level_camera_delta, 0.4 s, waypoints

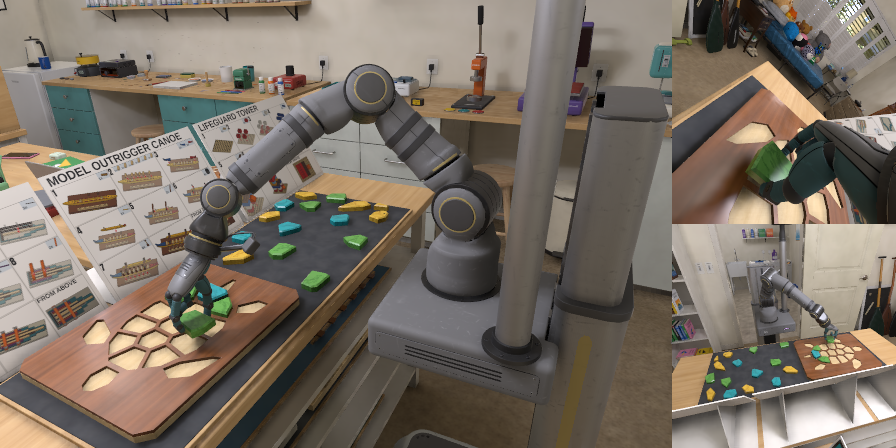R -268 513 698, 0 100 0, -64 0 -77, 26, tips 13 11 105, 12 62 105, 6 38 53. Base. Camera 589, -2 44 90, 100 4 0

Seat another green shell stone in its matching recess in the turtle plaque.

R481519500500497500485t501515498i502486497m500500500 B500500500
